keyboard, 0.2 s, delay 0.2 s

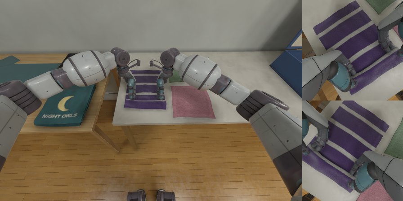R 63 579 444, -4 67 -74, -7 73 68, 19, tips 21 38 153, 30 78 154, 6 78 155. L -127 577 448, 4 68 -73, -6 -73 -68, 17, tips 21 -39 153, 30 -76 154, 6 -77 154. Base. Head 0 54. Camera 624, 0 81 58, 100 0 0

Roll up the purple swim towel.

R> d7 r1 w7 i1 z2 thumb 0 -1 0 index 0 1 0 middle 0 2 0 L> a8 r1 w7 i1 z4 thumb 0 1 0 index 0 -2 0 middle 0 -2 0
